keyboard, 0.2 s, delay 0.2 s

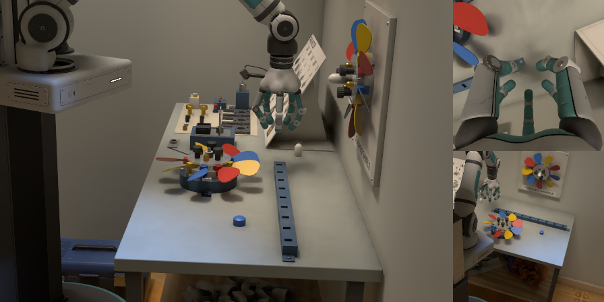R 150 496 1771, 1 100 5, 97 -2 24, 53, tips 0 -35 146, 33 -11 146, 21 28 147, -20 28 147, -33 -11 147. Camera 614, 1 31 95, 100 -3 0

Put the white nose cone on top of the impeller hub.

> d18 f4 w18 q20 l1
